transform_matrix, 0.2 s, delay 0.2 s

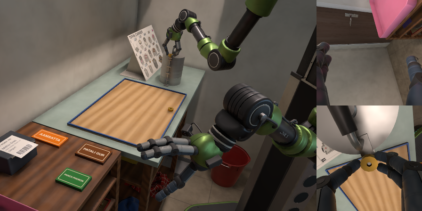R 268 -716 209, -1 1 -100, -71 70 1, 25, tips 0 -23 144, 12 18 146, -12 20 146. L 565 317 294, 92 19 -34, -33 -6 -94, 126, tips 0 75 145, 12 -74 147, -12 -74 147. Base. Camera 672 671 663, -22 -84 -49, -97 19 12
right matrix: -0.701 -0.713 -0.009 0.268 -0.713 0.701 0.007 -0.716 0.001 0.011 -1.000 0.209; gripper: 0.025; thumb: 0.000 -0.023 0.144; index: 0.012 0.018 0.146; middle: -0.012 0.020 0.146
left matrix: 0.196 -0.331 0.923 0.565 -0.981 -0.063 0.185 0.317 -0.003 -0.942 -0.337 0.294; gripper: 0.126; thumb: 0.000 0.075 0.145; index: 0.012 -0.074 0.147; middle: -0.012 -0.074 0.147
base: 0.000 0.000 0.000

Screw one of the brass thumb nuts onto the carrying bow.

right matrix: 0.046 -0.999 -0.007 0.268 -0.999 -0.046 -0.001 -0.717 0.001 0.007 -1.000 0.209; gripper: 0.027; thumb: 0.000 -0.027 0.146; index: 0.012 0.020 0.147; middle: -0.012 0.019 0.147
left matrix: 0.196 -0.331 0.923 0.565 -0.981 -0.064 0.185 0.316 -0.002 -0.942 -0.337 0.294
